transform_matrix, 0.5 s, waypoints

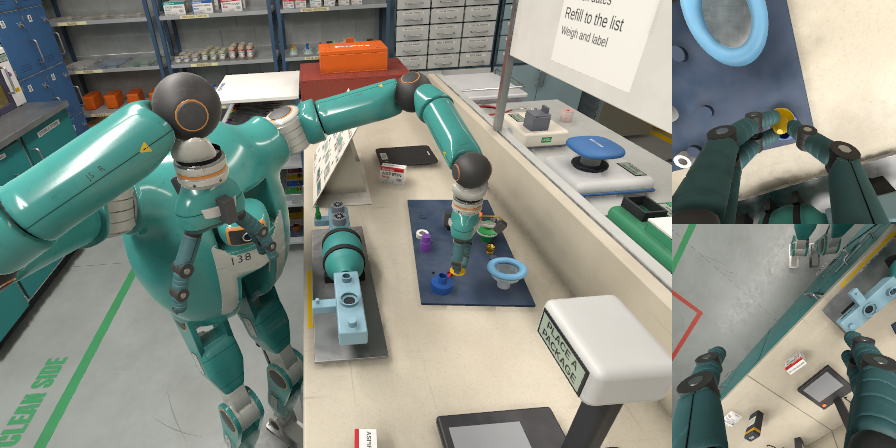R 384 -214 325, 0 0 -100, 0 100 0, 126, tips 0 -75 146, 12 74 147, -12 74 147. L 505 284 89, 0 0 -100, 31 -95 0, 6, tips 0 11 145, 12 -12 146, -12 -12 147. Base. Camera 812 -444 694, -57 61 -54, 75 66 -5
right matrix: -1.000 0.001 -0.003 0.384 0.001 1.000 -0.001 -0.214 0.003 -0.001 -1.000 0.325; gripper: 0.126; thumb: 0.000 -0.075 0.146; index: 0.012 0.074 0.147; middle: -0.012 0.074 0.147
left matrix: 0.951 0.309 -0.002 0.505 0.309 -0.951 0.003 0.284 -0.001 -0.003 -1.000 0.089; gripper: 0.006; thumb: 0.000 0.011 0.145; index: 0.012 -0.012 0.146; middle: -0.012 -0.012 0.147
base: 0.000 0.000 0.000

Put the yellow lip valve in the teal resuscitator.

left matrix: 0.951 0.308 -0.006 0.421 0.308 -0.951 0.003 0.112 -0.005 -0.005 -1.000 0.143; gripper: 0.000; thumb: 0.000 0.003 0.142; index: 0.012 -0.007 0.144; middle: -0.012 -0.006 0.144
